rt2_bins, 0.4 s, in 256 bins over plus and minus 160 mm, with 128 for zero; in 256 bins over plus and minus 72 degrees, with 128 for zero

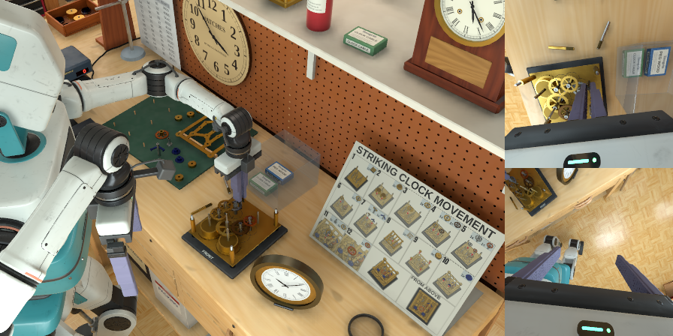R 301 -265 412, 0 0 -100, 0 -100 0, 128. L 517 159 88, 0 0 -100, 75 66 0, 8. Base. Camera 465 -866 1199, 6 71 -70, 100 -10 -1

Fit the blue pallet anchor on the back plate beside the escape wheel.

0 128 128 128 128 128 128 0 128 128 128 128 128 128 209 128 128 128
